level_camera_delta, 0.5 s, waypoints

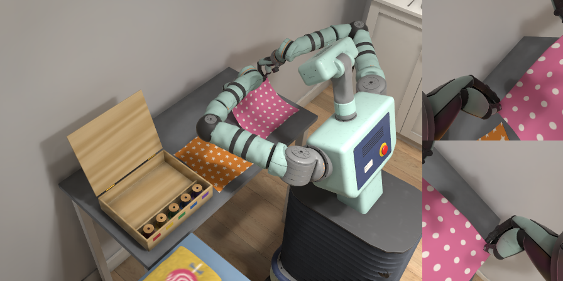R 207 1241 1551, -1 100 0, -73 -1 68, 0, tips 13 33 103, 18 44 104, 4 45 105. L 65 1240 1398, -1 100 0, 73 1 -68, 0, tips 13 -33 103, 17 -45 104, 4 -44 104. Base. Camera 1332, -1 72 69, 100 1 0

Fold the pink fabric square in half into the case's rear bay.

R504456496500499500500t502511496i499493497m500497498 L504456496500499499500t501491496i499507497m500501499 B500500500
